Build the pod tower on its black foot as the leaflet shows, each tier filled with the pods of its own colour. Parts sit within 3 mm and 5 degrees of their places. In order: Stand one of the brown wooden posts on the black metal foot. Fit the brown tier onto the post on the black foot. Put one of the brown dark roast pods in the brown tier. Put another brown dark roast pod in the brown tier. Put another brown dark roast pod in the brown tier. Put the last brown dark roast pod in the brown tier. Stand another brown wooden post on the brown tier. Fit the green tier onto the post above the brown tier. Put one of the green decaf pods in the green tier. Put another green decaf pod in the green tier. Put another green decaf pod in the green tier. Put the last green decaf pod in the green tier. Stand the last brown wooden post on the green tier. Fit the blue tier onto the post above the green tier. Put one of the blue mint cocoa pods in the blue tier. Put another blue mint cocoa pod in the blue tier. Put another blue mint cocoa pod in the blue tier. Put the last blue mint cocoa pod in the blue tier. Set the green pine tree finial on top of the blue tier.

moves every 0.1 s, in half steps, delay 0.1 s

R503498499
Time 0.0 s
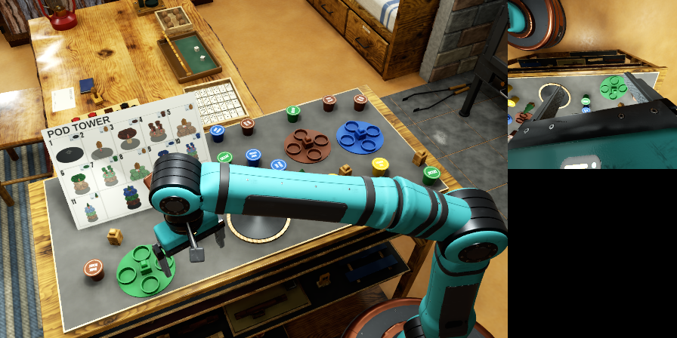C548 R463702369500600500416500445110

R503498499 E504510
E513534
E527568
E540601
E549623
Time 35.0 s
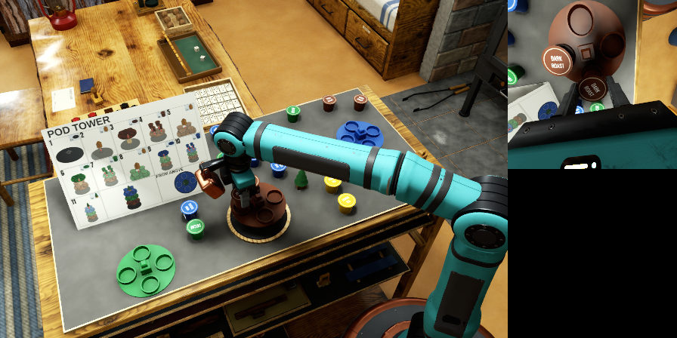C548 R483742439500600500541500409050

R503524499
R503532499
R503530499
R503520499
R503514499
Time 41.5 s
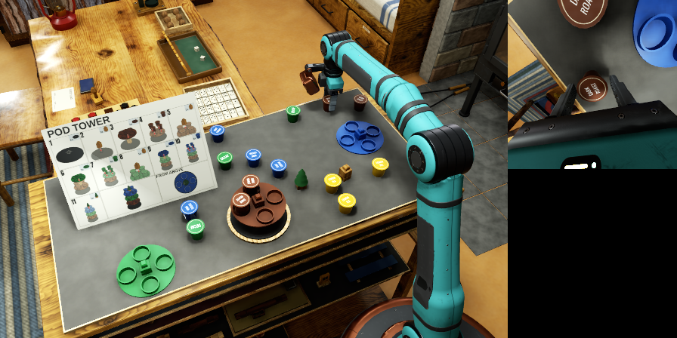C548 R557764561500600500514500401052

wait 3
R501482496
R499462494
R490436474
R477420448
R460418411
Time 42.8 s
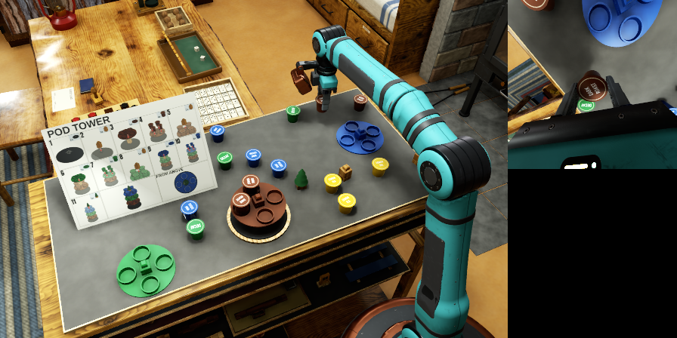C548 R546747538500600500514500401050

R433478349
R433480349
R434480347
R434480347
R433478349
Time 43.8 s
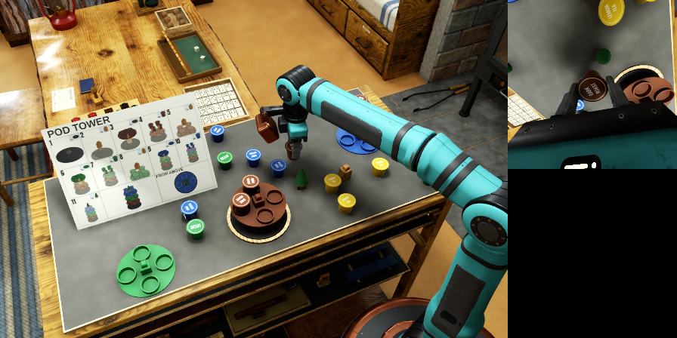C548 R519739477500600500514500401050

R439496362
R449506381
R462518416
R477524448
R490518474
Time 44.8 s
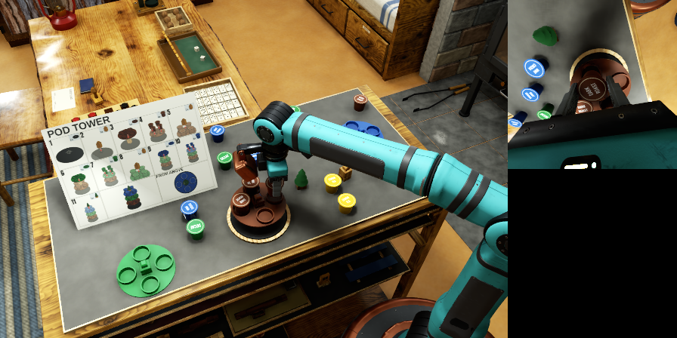C548 R506742448500600500514500401050

hold
hold
R504498501
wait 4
R502510498
R502524498
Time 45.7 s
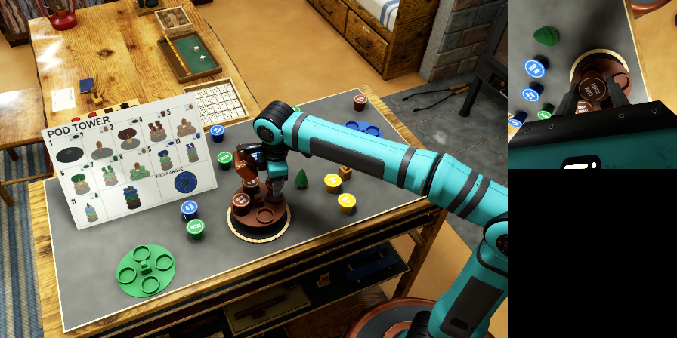C548 R506742448500600500514500401050

R502532498
R502530500
R502522500
R502514498
hold
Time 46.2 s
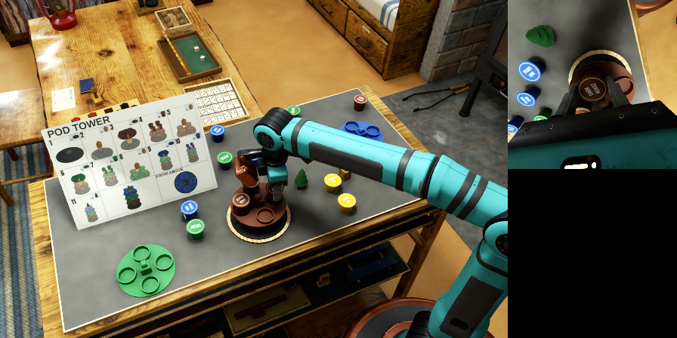C548 R506747448500600500514500401050

R502502498500500500515
hold
R502498500
hold
hold
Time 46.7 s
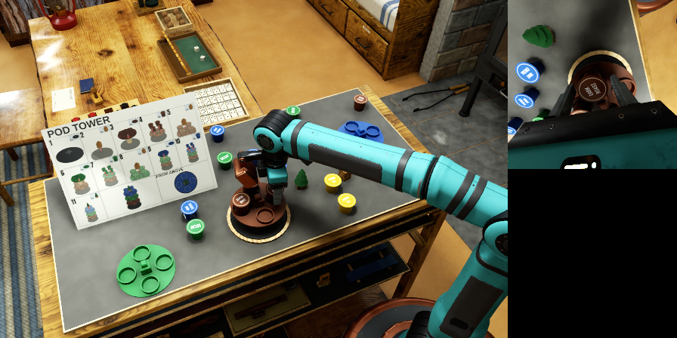C548 R506748448500600500514500401065

hold
R502480498
R504464501
R511446510500502502500
R522442528500506500500
R546454561500512500500
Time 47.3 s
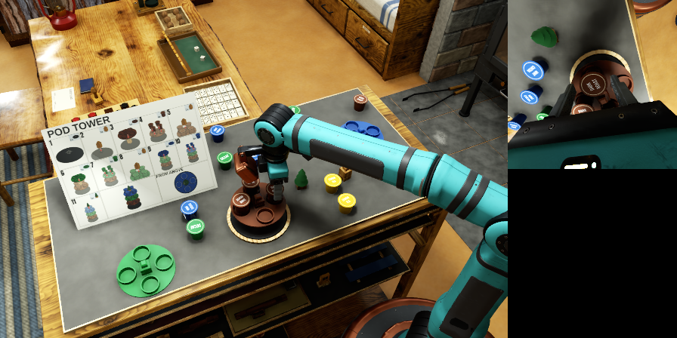C548 R507743449500600500514500401065

R568470594500516500503
R584490619500520500500
R594500631502522500500
R597508637502524500500
R599510638502524500500
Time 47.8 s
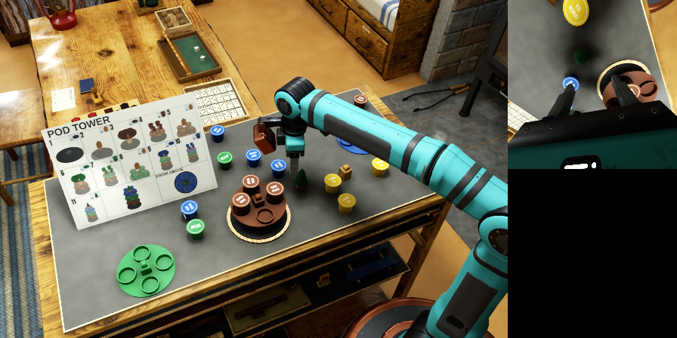C548 R521739470499600499502499400068

R600514638502522498500
R599514639502522498500
R599514638502522498500
R600514639502524500500
R600514639500524500500
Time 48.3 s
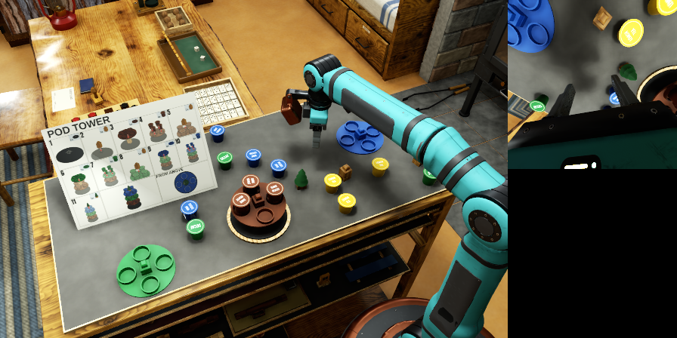C548 R540741498499600500486500401068

R599514638500524500500
R599514639502524498500
R598514639501524498500
R599514639501524498500
R598514637502522499500
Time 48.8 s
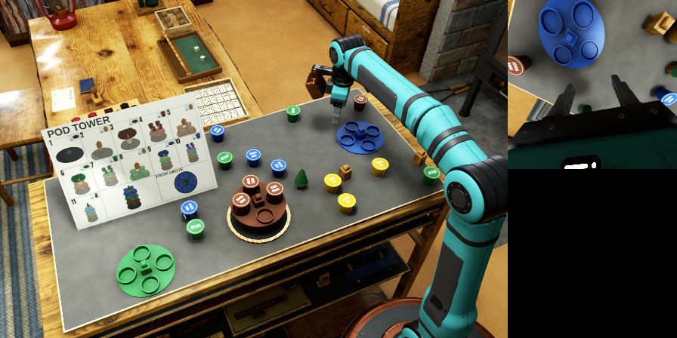C548 R560744526499600499469499405068

R598514638502522499500
R596518635502522499500
R588526624501522497500
R574534607501518497500
R552536575501512497500
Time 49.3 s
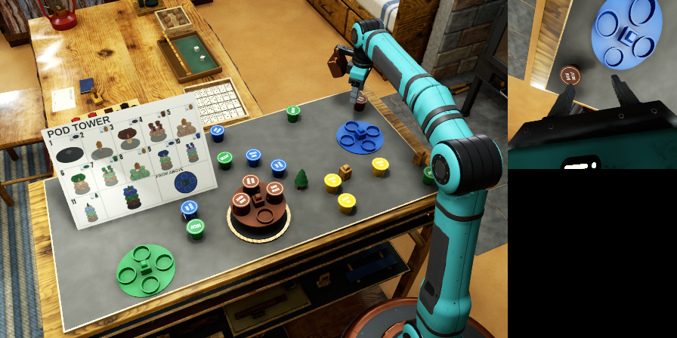C548 R579748553499600500455499411068

R532534544502508499500
R515522519
hold
hold
hold
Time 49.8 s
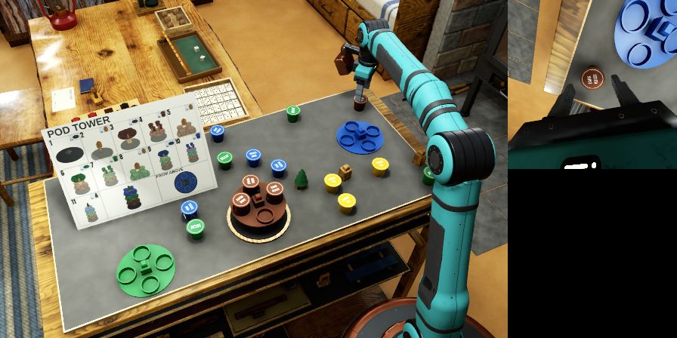C548 R584754561500600500450500413068

hold
hold
hold
R498498497
R495496496
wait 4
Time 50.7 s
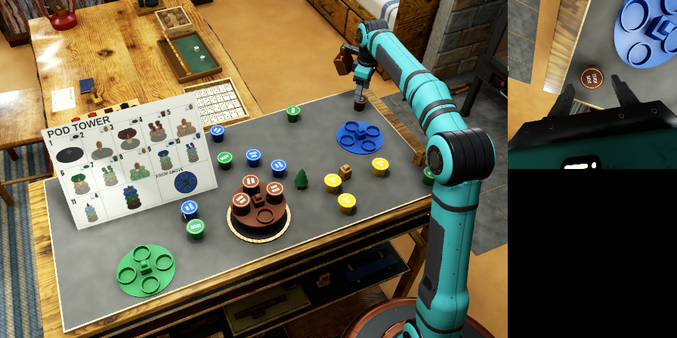C548 R584754561500600500450500413068

R501516497
R503534498
R503548498
R502546499
R499536498
R498524497
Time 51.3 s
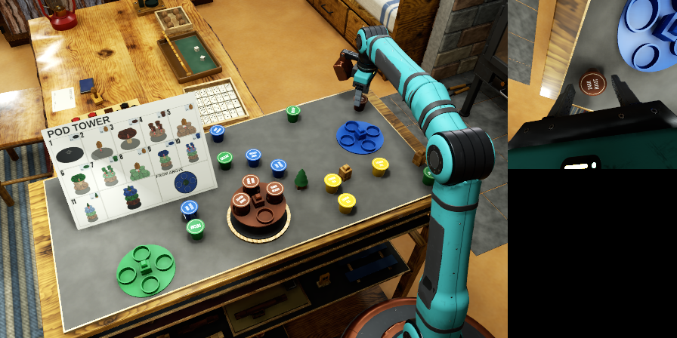C548 R584761561500600500450500413068

hold
hold
R501498497
R501498497500500500480
hold
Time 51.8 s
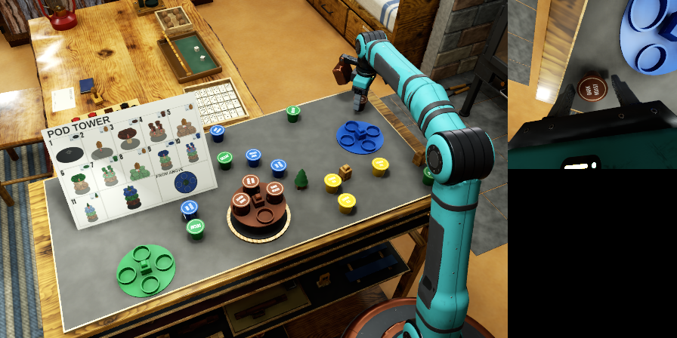C548 R584764561500600500450500413068

hold
hold
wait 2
R501480497
R498460492
R485432474500502500500
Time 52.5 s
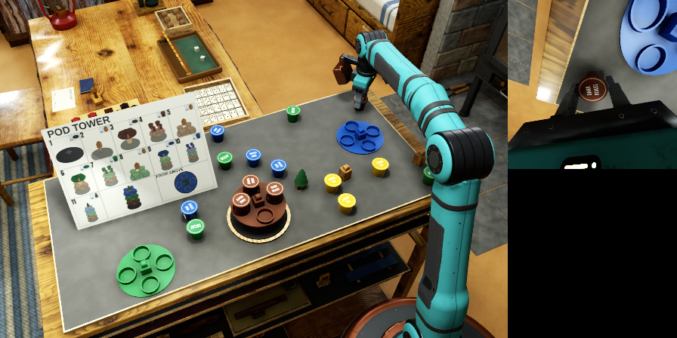C548 R584763561500600500450500413050

R470412451500506500500
R447406420500510500500
R432414396500514500500
R420434375500518500500
R413452366500520500500
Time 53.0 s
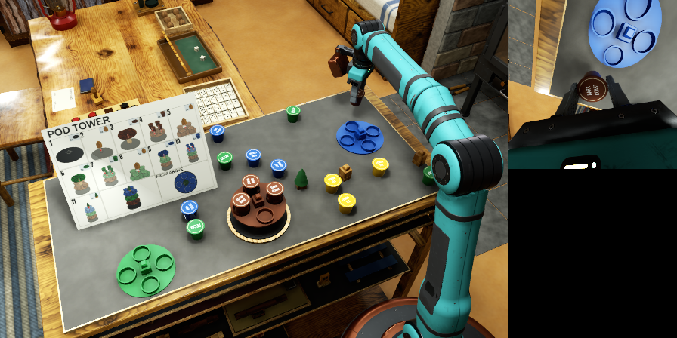C548 R576747548500600500446500416050

R410466361500520500500
R409472358500518500500
R408474359500518500500
R410476357498518501500
R409476357498520501500
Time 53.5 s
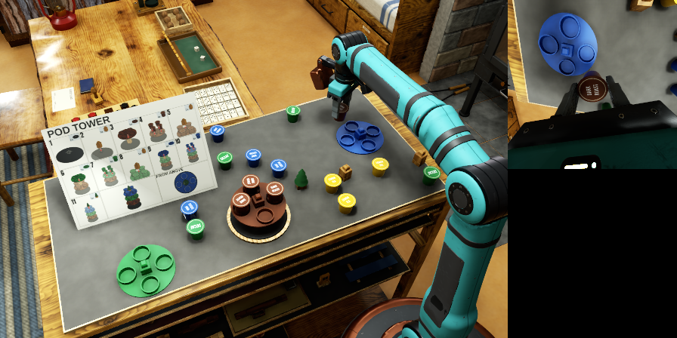C548 R558741520500600501435501424050

R410476358498520501500
R409476358500520500500
R409476359500518500500
R408476359499518501500
R410476358499518501500
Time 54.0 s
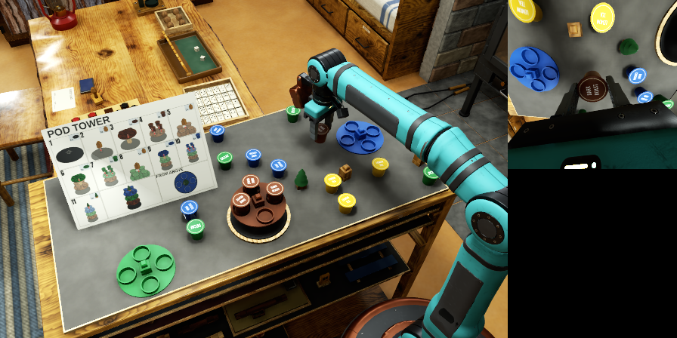C548 R539736492501600501425501434050

R409476358499520502500
R409476358499520502500
R410476359499520502500
R409476360499520502500
R408478359499518502500
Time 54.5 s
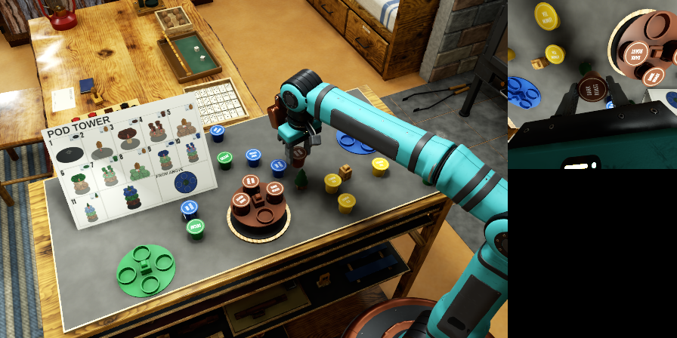C548 R521732464500600500417501445050

R409480360499518502500
R414490368499518502500
R423506381499518502500
R440536410499514502500
R459560441499512502500
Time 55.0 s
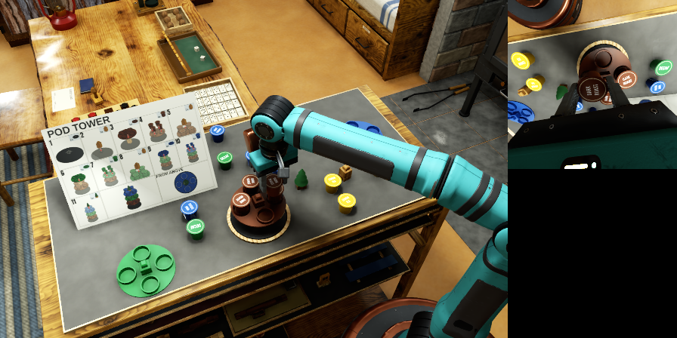C548 R503730437500600501410500456050

R477564469
R491554487
R498532495
hold
R502502501500500500500
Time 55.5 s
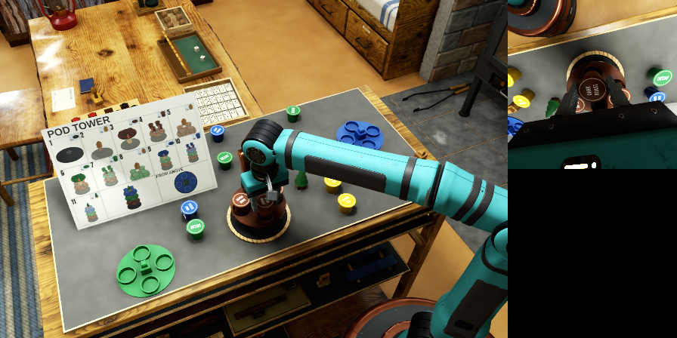C548 R499741432500600500409500459050

R502498501
hold
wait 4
R504498500
R506498501
hold
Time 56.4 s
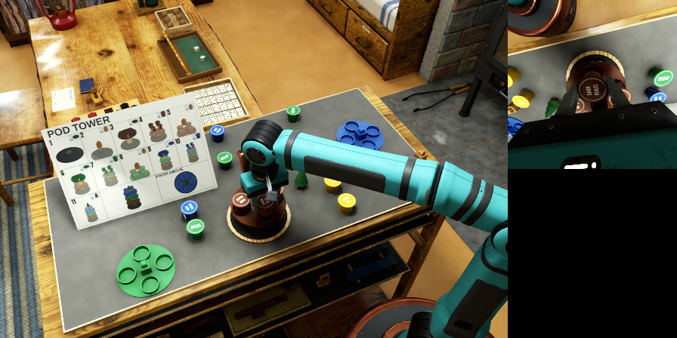C548 R499741432500600500409500459050

hold
hold
hold
R501510498
R501524498
R501532498
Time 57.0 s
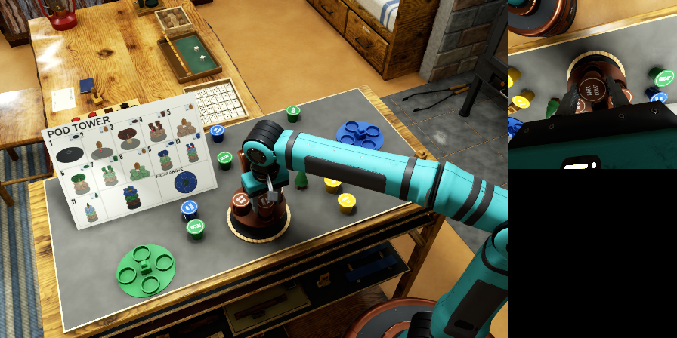C548 R499742432500600500409500459050

R501530498
R503522499
R503514499
hold
R503502499500500500515
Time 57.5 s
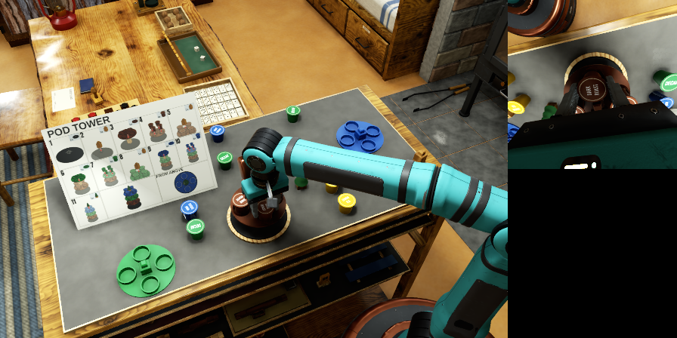C548 R499748432500600500409500459050

hold
hold
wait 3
R503480499
R504464500
R512448508
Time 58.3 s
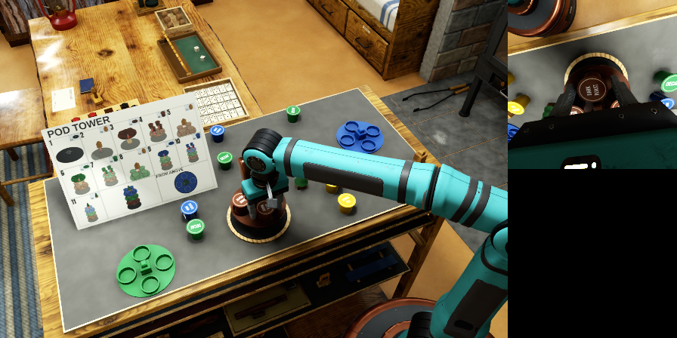C548 R499748432500600500409500459065

R527444519500498500500
R557452543500496500500
R591468567500494500474
R615486586500492500500
R626500594500492500500
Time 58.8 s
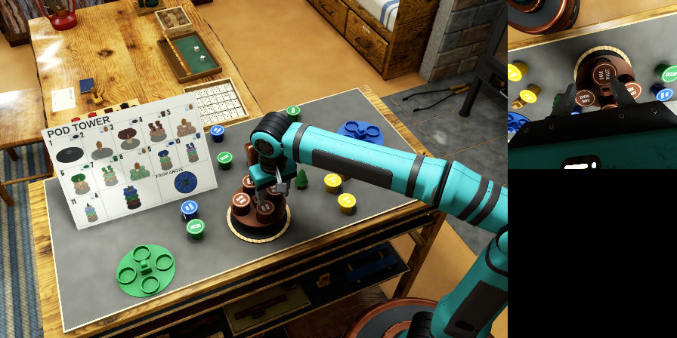C548 R506739438500600500409500458050

R630512598500492500500
R631518601500492500500
R631522600501490498500
R630524602503490499500
R630528600503490499500
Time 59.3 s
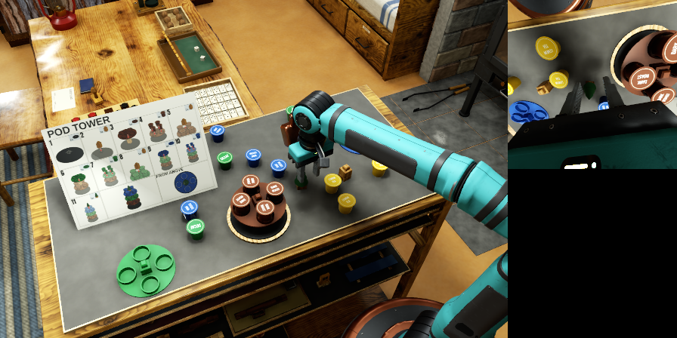C548 R532741457499600499412499453039

R628532599501492498500
R615538589501492498500
R597544576501494498500
R569544551
R542538531
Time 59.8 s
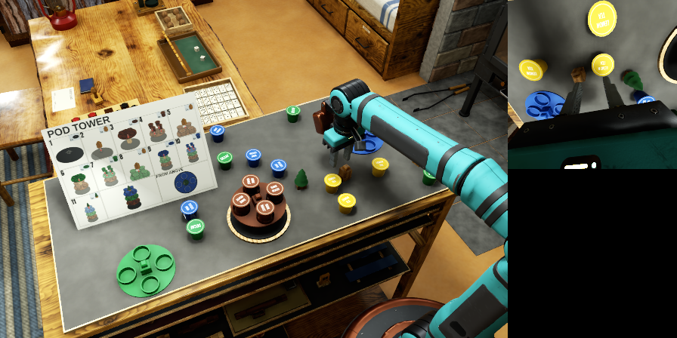C548 R557749478499600499415499447039

R520524513503498499500
R508512505
hold
hold
hold
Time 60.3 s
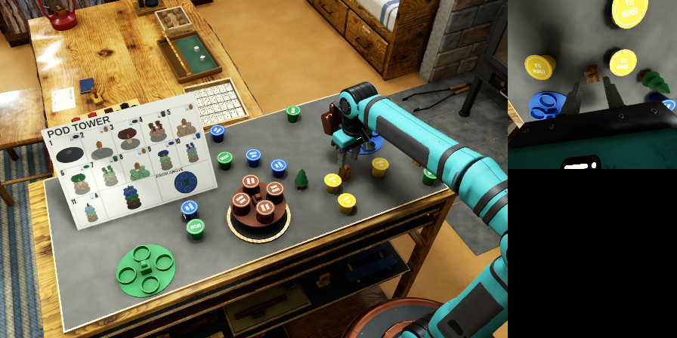C548 R561753481500600500416500446039

hold
hold
hold
R499498497
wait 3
R501520498
R501540498500498500500
R501556498
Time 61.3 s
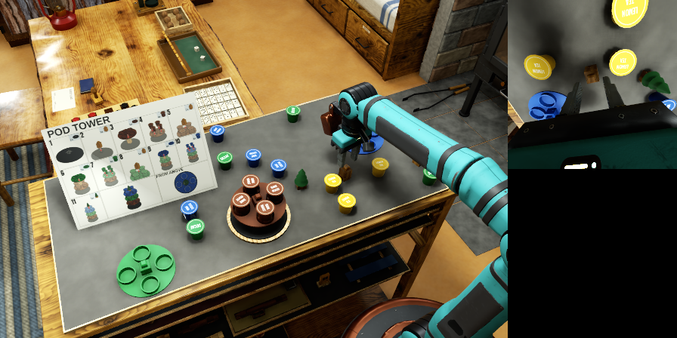C548 R561754481500600500416500446039

R502556497
R501542498
R502530497
hold
R501506498
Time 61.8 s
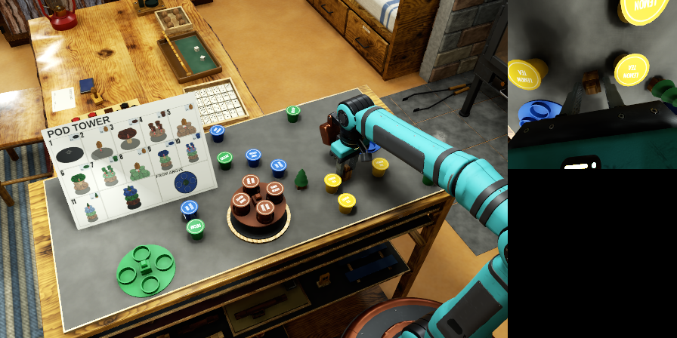C548 R561763481500600500416500446039

hold
R501500498500500500480
R501498498
R501498498
hold
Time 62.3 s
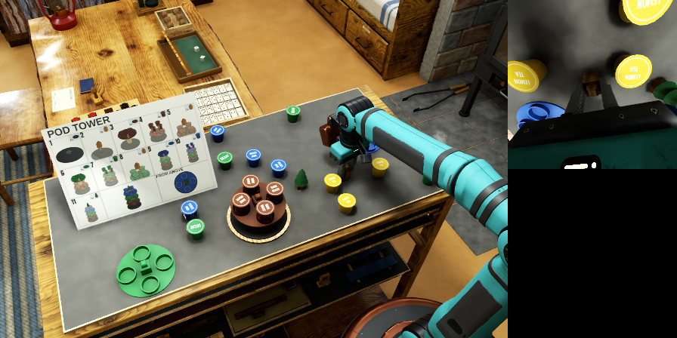C548 R561765480500600500416500446027

hold
R501498498500500500490
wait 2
R501482498
R499462497
R487430494
R469406485500502500500
R439398470500506500500
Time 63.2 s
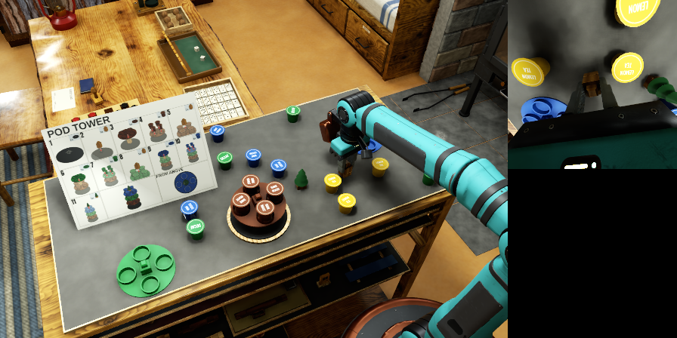C548 R560758480500600500416500446027

R410404451500508500500
R388420438500510500500
R375434428500510500500
R370442424499510502500
R368448421499510502500
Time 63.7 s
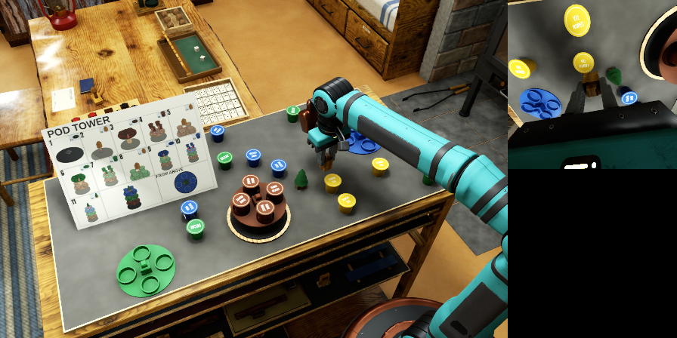C548 R538740468501600501413501451027

R365452422499510502500
R363454421499510502500
R364460419499510502500
R365470420499510502500
R376484426497510501500
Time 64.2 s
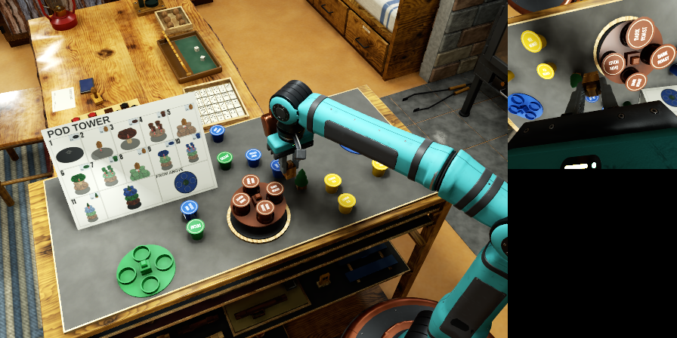C548 R513732454500600501410501457027

R391498435497510501500
R422512454
R452520470
R480516485
hold
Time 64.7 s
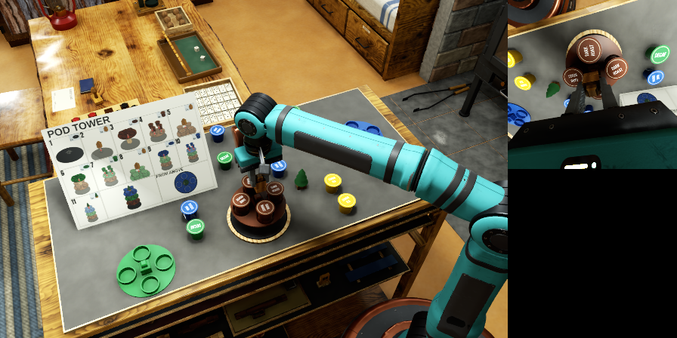C548 R495733444500600500408500461027

R501502498
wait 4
R504498500
hold
hold
hold
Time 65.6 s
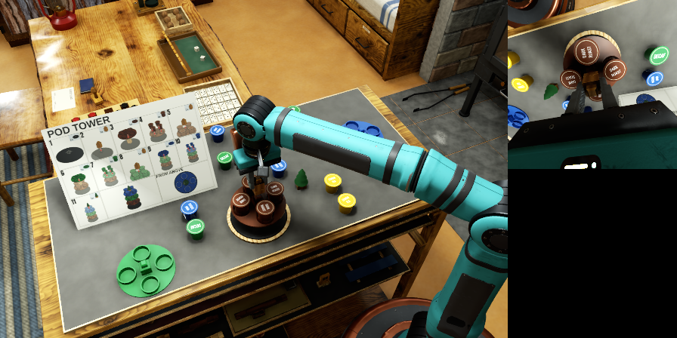C548 R495734444500600500408500461027

R502510501
R502522501502502501500
R502528501
R501524498
R503518499500500500500
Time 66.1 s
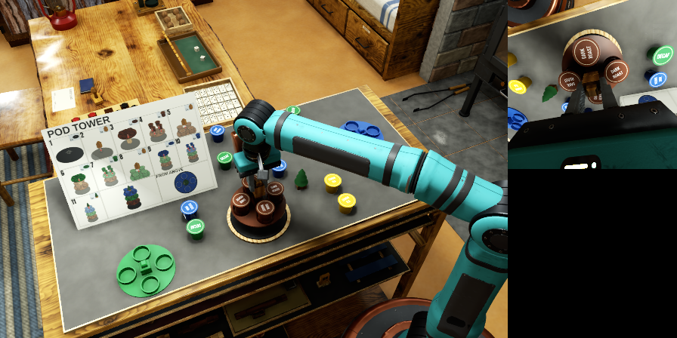C548 R495737444500600500407500462027

R503516499
R503518499
R503518499
R503516499
R503512499
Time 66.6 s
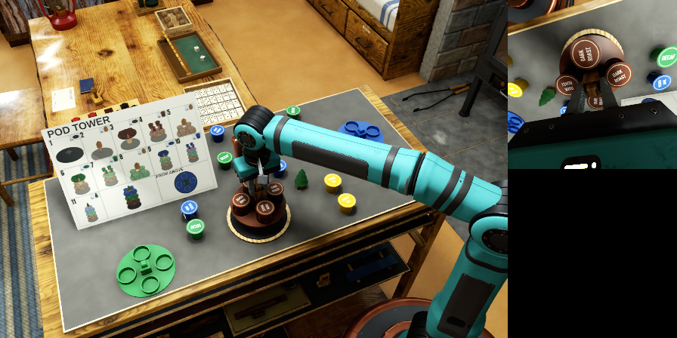C548 R495741444500600500408500462027

hold
hold
hold
R503500499500500500515
hold
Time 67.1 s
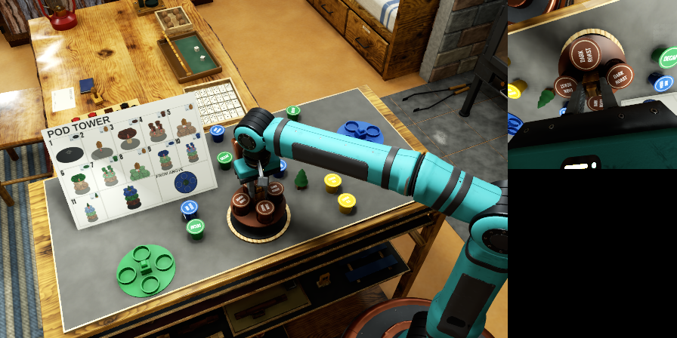C548 R495742444500600500408500462029

hold
hold
R503494499
R503480499
R501462498
R493440495
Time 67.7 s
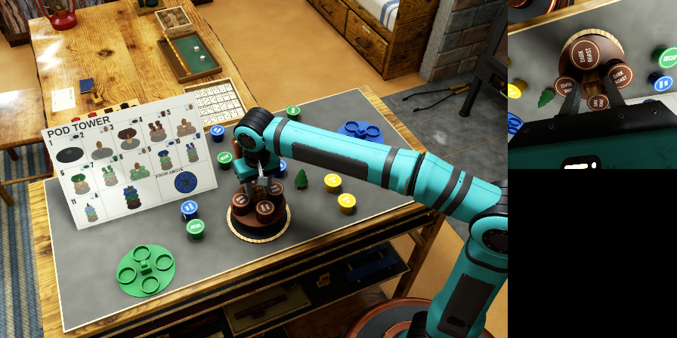C548 R495741444500600500408500462042

R479426487
R448436468
R417456450
R389486435
R373510426
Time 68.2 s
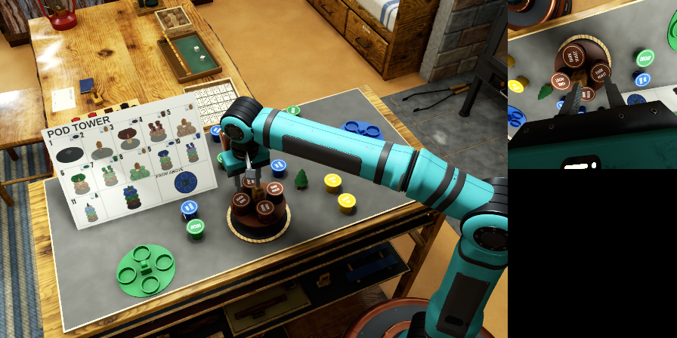C548 R483730437500600500408500462042

R368528422
R366538421
R368542421
R367542423
R368544421
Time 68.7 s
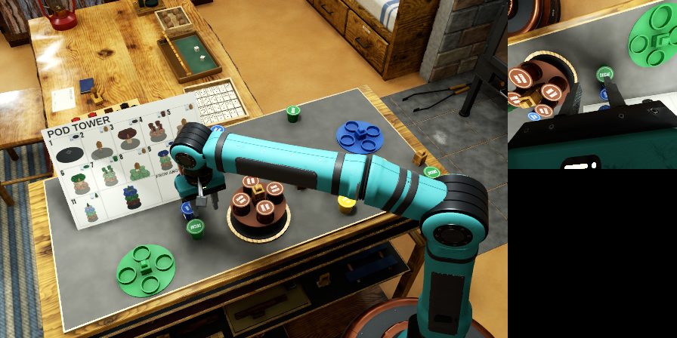C548 R458737423500600500408501462042

R368544422
R368546422
R371548425
R385554433
R405556443
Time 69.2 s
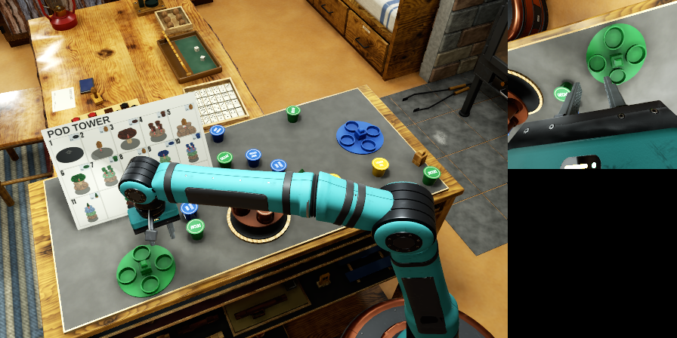C548 R431746408500600500408501462042

R436550461
R464538477
R485524489
hold
hold
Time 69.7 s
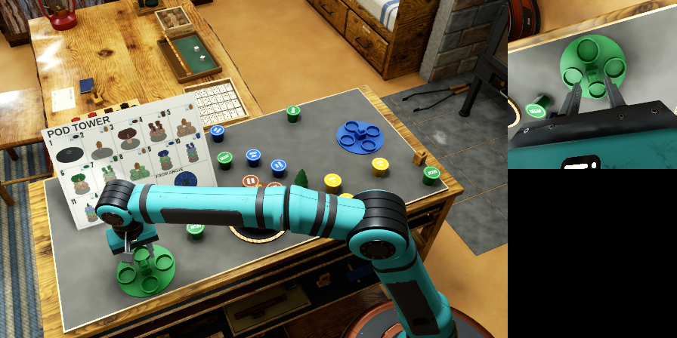C548 R420755401500600500408500462042

hold
hold
R503516499500498500500
R503536499
R503552499
R502552501
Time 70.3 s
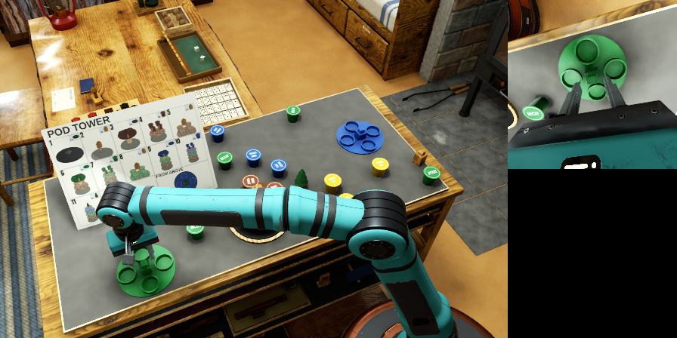C548 R420758401500600500408500461042

R503540499
R503526499
R503512499
hold
hold
